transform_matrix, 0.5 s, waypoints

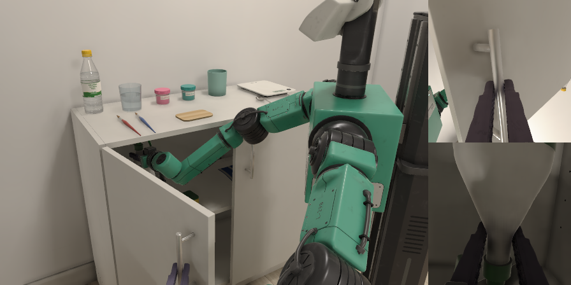R 725 -302 194, 77 -61 -18, 62 78 0, 31. L 365 251 210, 17 -98 0, 98 17 0, 12. Camera 155 809 742, 22 -90 -38, -97 -24 0
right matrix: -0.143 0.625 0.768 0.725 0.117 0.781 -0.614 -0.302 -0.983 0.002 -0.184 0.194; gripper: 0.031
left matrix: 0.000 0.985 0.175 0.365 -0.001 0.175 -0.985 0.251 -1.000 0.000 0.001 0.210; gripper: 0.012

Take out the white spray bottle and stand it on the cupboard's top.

right matrix: -0.141 0.621 0.771 0.720 0.111 0.784 -0.611 -0.294 -0.984 -0.001 -0.180 0.198; gripper: 0.021
left matrix: -0.001 0.984 0.175 0.363 -0.003 0.175 -0.984 0.253 -1.000 -0.002 0.003 0.210; gripper: 0.000
